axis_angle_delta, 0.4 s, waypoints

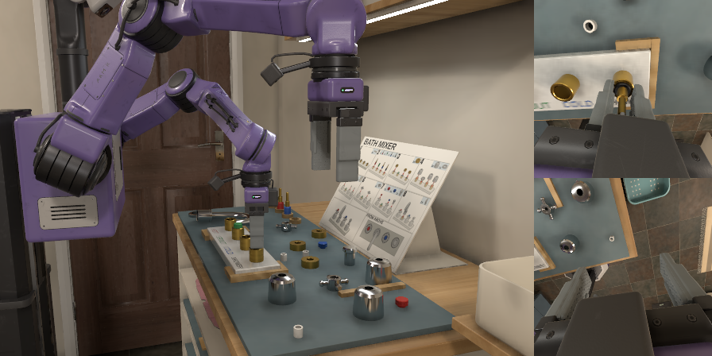R 466 -505 291, 0 0 -100, 0 -100 0, 94. L 422 -161 81, 0 1 -100, -18 -98 -1, 25. Base. Camera 226 -1140 395, 22 96 -17, 98 -22 -1

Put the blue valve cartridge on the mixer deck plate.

right position: 0.0 0.0 0.0
left position: 1.1 2.4 11.6
base: 0.0 0.0 0.0
